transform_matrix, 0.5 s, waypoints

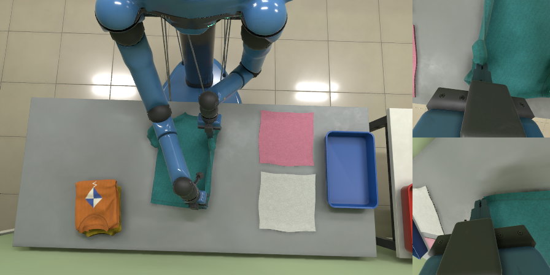R 656 56 46, 33 35 -88, -2 -92 -38, 3. L 354 76 89, 43 6 -90, -6 -99 -10, 2. Base. Camera 600 58 1452, -17 0 -99, -3 100 1
right matrix: 0.945 -0.024 0.327 0.656 -0.146 -0.924 0.353 0.056 0.294 -0.382 -0.876 0.046; gripper: 0.003
left matrix: 0.902 -0.062 0.427 0.354 -0.098 -0.993 0.064 0.076 0.420 -0.099 -0.902 0.089; gripper: 0.002
base: 0.000 0.000 0.000

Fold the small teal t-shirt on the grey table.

right matrix: 0.955 -0.008 0.297 0.655 -0.161 -0.854 0.495 0.037 0.250 -0.520 -0.817 0.038; gripper: 0.002
left matrix: 0.927 -0.052 0.372 0.352 -0.111 -0.984 0.139 0.031 0.359 -0.170 -0.918 0.068
